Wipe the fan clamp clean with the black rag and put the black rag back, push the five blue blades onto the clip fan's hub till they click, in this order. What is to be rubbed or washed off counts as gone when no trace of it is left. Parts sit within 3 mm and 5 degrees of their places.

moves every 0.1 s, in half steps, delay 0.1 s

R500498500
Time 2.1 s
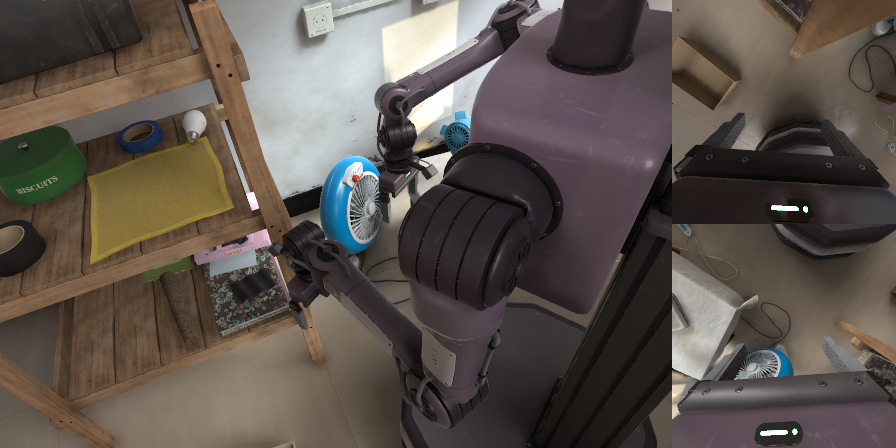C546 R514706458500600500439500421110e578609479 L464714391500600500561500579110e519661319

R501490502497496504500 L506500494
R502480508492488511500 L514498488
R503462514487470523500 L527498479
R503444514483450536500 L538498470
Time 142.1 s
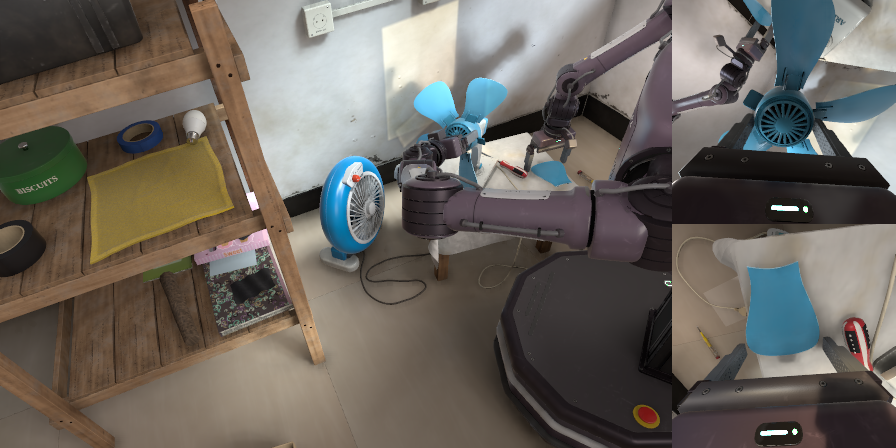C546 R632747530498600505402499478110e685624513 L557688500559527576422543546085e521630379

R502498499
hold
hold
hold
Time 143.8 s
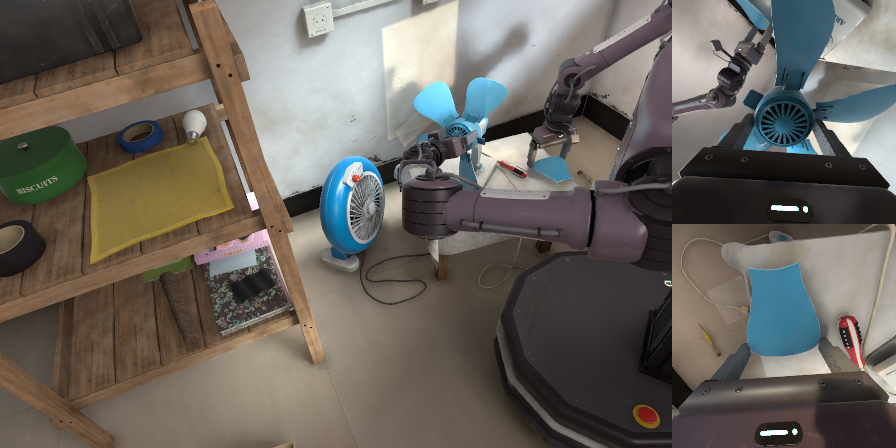C546 R632741530498600505403499475098e686620512 L557688500559527576422543546085e521630379

R490468485495476503500
R485472476491464505500
R483478468489452508500
R477482462487438514500
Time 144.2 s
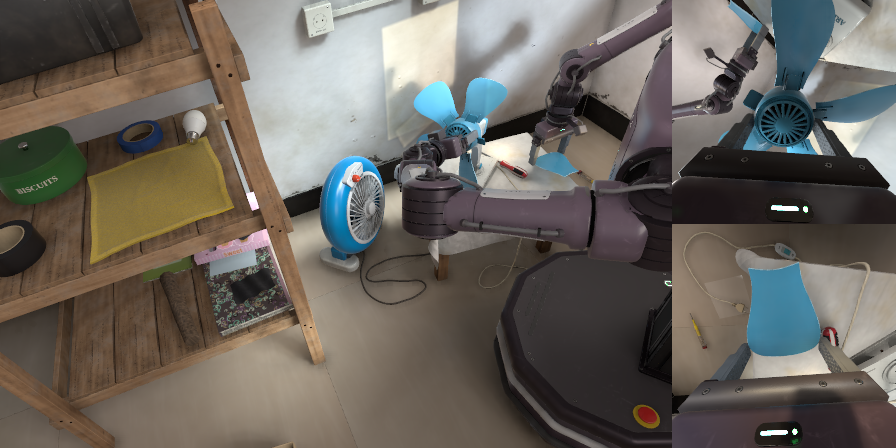C546 R629735525494600497413493451098e688616511 L557688500559527576422543546085e521630379

R473482455487428518500
R471480450489420522500
R467478447490416528500
R466476446490414533500
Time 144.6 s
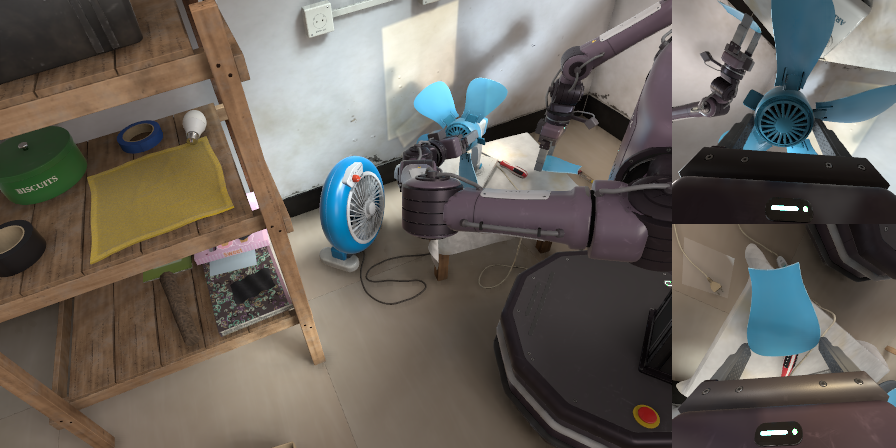C546 R622731514483597481459476412098e688614511 L557688500559527576422543546085e521630379

R468474445492414536500e502504499
R469470446495414541500e504504498
R469466446498416547500e504500498
R471464450502420549500
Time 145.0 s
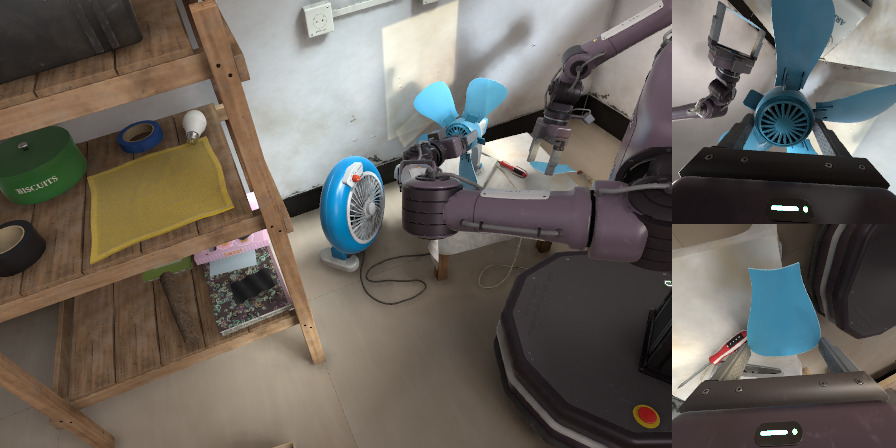C546 R615725502473589462530471409098e689614510 L557688500559527576422543546085e521630379

R472462452504422553500
R472458452505426556500
R474456453507428560500
R475454454509430563500
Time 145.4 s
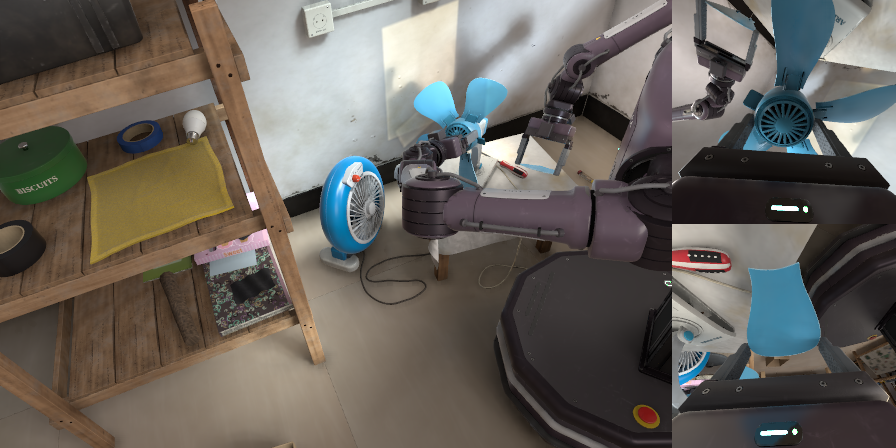C546 R609716492463576447582499442098e690612509 L557688500559527576422543546085e521630379

R474452457509434568500
R475450459513438570500
R478448460514442572500
R479446461515448574500
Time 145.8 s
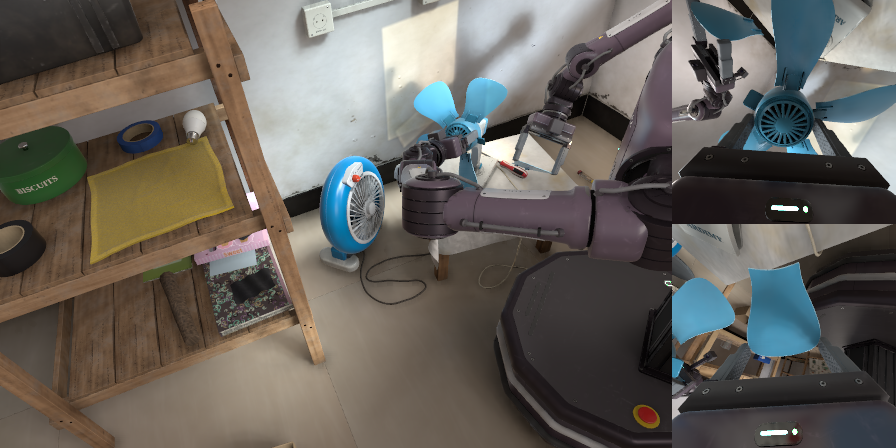C546 R603705483456560433586549487098e690610509 L557688500559527576422543546085e521630379

R480446468516452576500
R483450473515460569500
R485456476513468561500
R484464484513476552500
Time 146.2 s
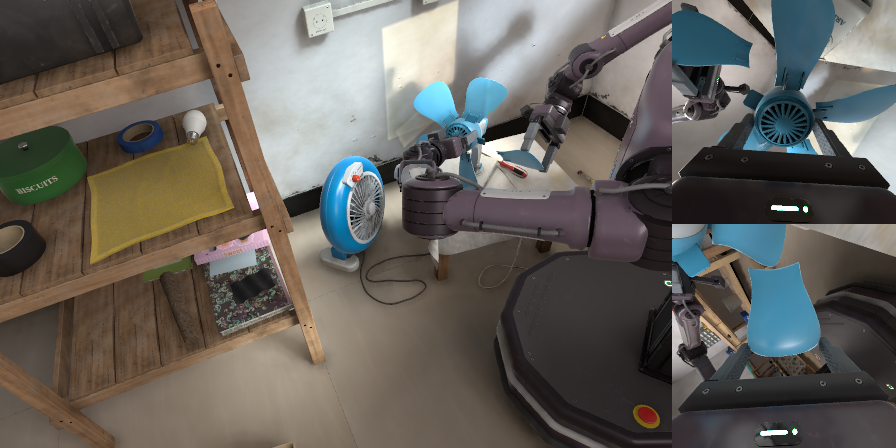C546 R600695477451545425553583515098e690609509 L557688500559527576422543546085e521630379

R484470491511482542500
R485478497506488528500
R488486502503492519500
R487492505503496510500
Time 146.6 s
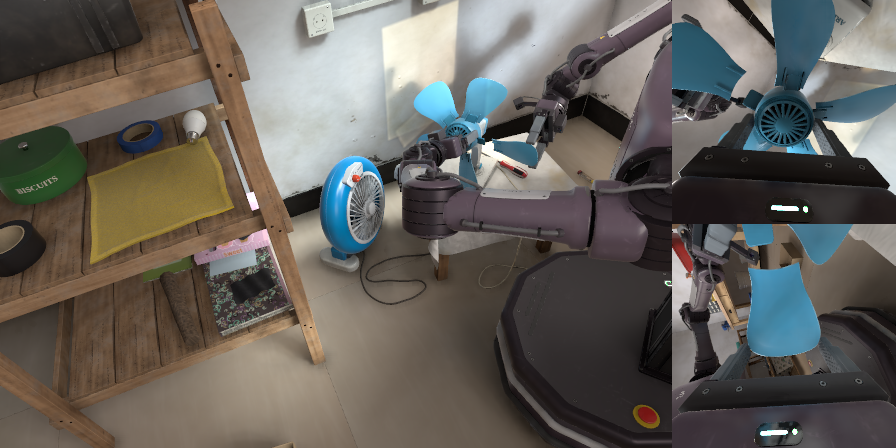C546 R596690476449535421524593526098e690610509 L557688500559527576422543546085e521630379

R489496506
R491498505
R493498504500500500500
R495498503
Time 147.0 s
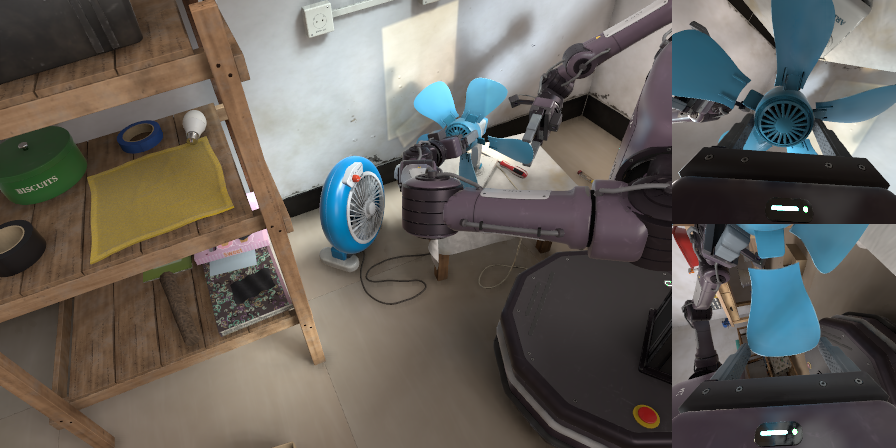C546 R594689477449535421523594527098e689612510 L557688500559527576422543546085e521630379

hold
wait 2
R500498500
R498498501499500503500
R496498502
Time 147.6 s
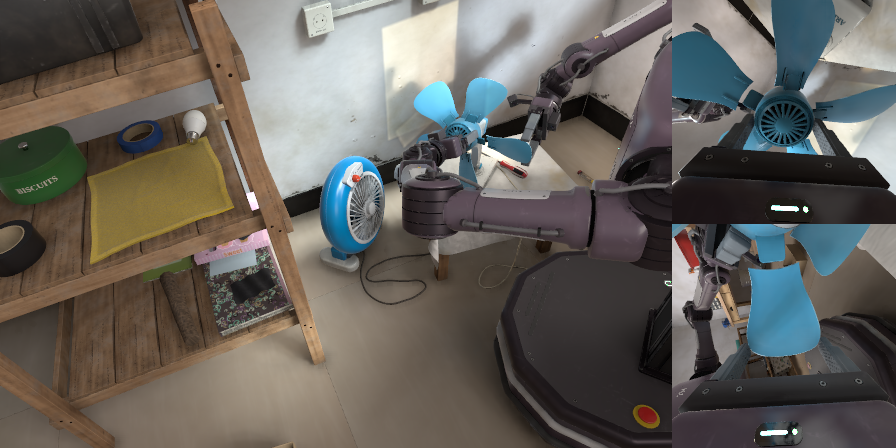C546 R593689478449535421523594527098e689612510 L557688500559527576422543546085e521630379

R495498503
R493498504
R493498504
hold
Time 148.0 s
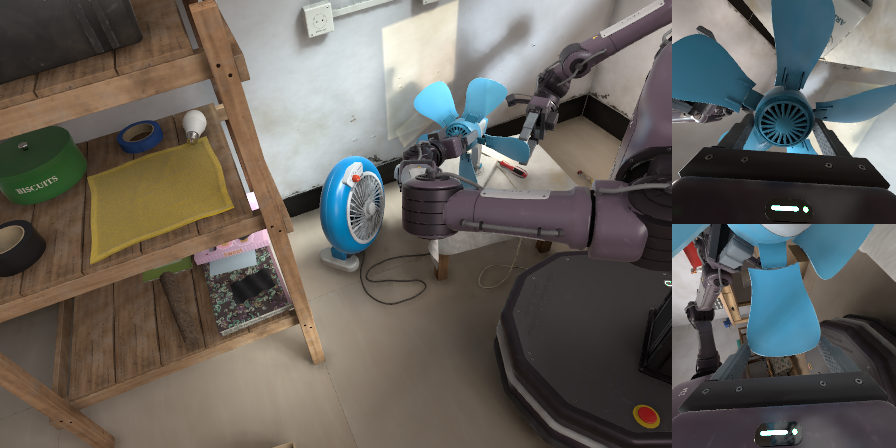C546 R592689479449534421521594527098e688614511 L557688500559527576422543546085e521630379

hold
hold
R493498504
R486498508
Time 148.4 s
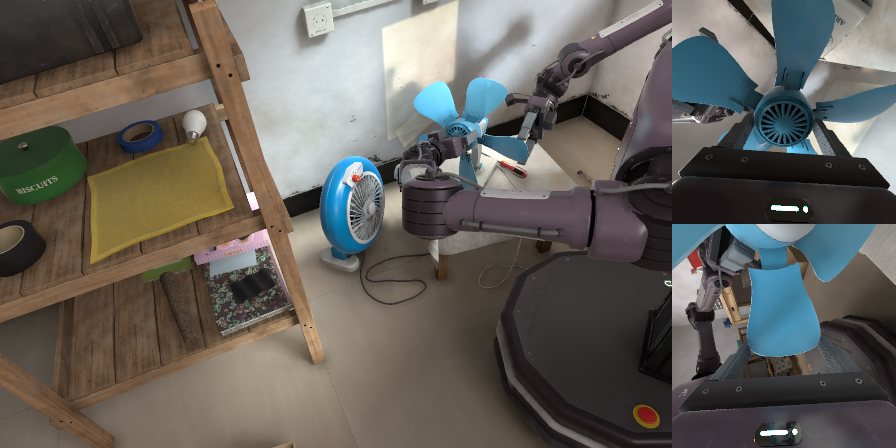C546 R591689480449534421522594527098e688614511 L557688500559527576422543546085e521630379

R487500509 L505498497
R490500510 L509498495
R491498509 L512498493
R491498512 L520498491500502500500
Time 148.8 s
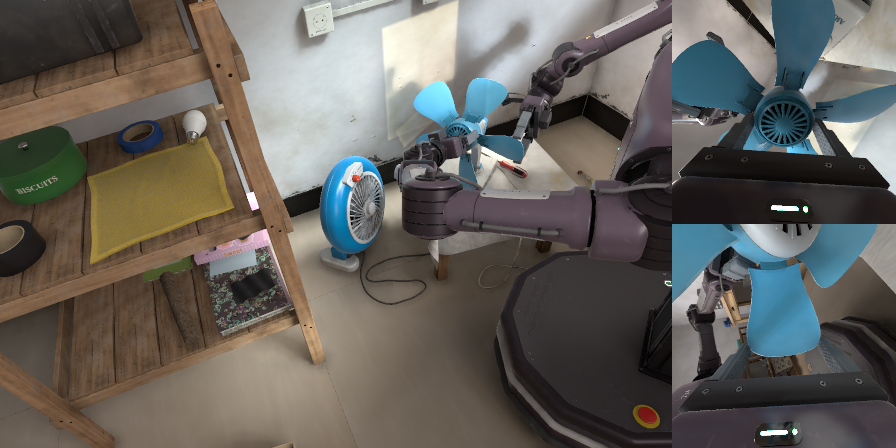C546 R589689481450534420521594526098e687617512 L557688500558527577421542545085e521630378

R489498513 L527500490
R487500514503506501500 L528500489
R487498514 L528500489
L525500491
